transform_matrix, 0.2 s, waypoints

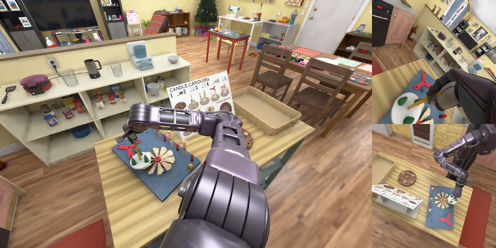R 434 -365 236, -1 0 -100, 93 -37 -1, 0, tips 12 32 104, 19 41 105, 6 47 105, -9 36 47, -18 35 43. Base. Head -66 42. Camera 83 -81 694, 30 -68 -67, -92 -40 0
matrix: 0.371 0.929 -0.006 0.434 0.929 -0.371 0.002 -0.365 0.000 -0.006 -1.000 0.236; gripper: 0.000; thumb: 0.012 0.032 0.104; index: 0.019 0.041 0.105; middle: 0.006 0.047 0.105; ring: -0.009 0.036 0.047; little: -0.018 0.035 0.043
base: 0.000 0.000 0.000
head: -1.159 0.737

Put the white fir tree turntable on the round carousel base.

matrix: 0.361 0.933 -0.001 0.420 0.933 -0.361 0.001 -0.383 0.001 -0.002 -1.000 0.236; thumb: 0.012 0.043 0.100; index: 0.019 0.040 0.104; middle: 0.005 0.037 0.100; little: -0.018 0.034 0.043
head: -1.156 0.737
